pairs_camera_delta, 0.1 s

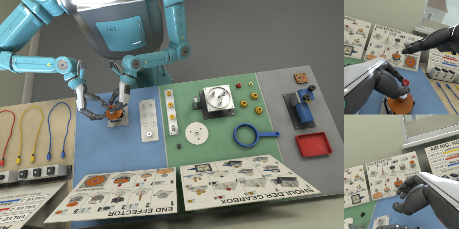R -273 -11 763, 80 43 42, -33 90 -30, 20, tips 15 29 124, 24 65 125, 6 63 125. L -278 -31 858, -71 56 43, -43 -83 36, 2, tips 16 -34 124, 16 -58 126, 7 -45 63. Base. Camera 1734, -5 -33 -94

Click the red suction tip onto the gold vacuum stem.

R: position x=-9 y=-15 z=+14 rotation rx=-0.5 ry=-3.3 rz=-9.4 grip=-7 thumb thumb_x=+0 thumb_y=+4 thumb_z=+0 index index_x=+0 index_y=-4 index_z=+0 middle middle_x=+0 middle_y=-5 middle_z=+0 | L: position x=-1 y=+1 z=+5 rotation rx=+0.0 ry=-0.1 rz=+0.0 grip=-2 thumb thumb_x=+2 thumb_y=-17 thumb_z=-6 index index_x=+3 index_y=+18 index_z=-7 middle middle_x=+0 middle_y=+0 middle_z=+0 | base forward=+0 left=+0 turn_left=+0.0
